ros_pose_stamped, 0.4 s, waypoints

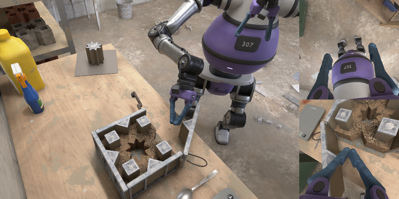R 712 -304 977, 67 -9 -74, -49 -80 -34, 0. L 371 -64 1172, 0 0 -100, 0 -100 0, 100. Camera 1174 -328 1570, -67 -11 -73, -20 98 4
right_pose: {position: {x: 0.7118, y: -0.3042, z: 0.9775}, orientation: {x: -0.882, y: 0.305, z: -0.353, w: 0.071}}
right_gripper: {position: 0.0000}
left_pose: {position: {x: 0.3712, y: -0.0638, z: 1.1723}, orientation: {x: 1.000, y: 0.000, z: 0.000, w: 0.000}}
left_gripper: {position: 0.1000}

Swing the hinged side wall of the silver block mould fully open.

right_pose: {position: {x: 0.6831, y: -0.2436, z: 0.9774}, orientation: {x: -0.883, y: 0.305, z: -0.350, w: 0.072}}
left_pose: {position: {x: 0.3712, y: -0.0635, z: 1.1723}, orientation: {x: 1.000, y: 0.000, z: 0.000, w: 0.000}}
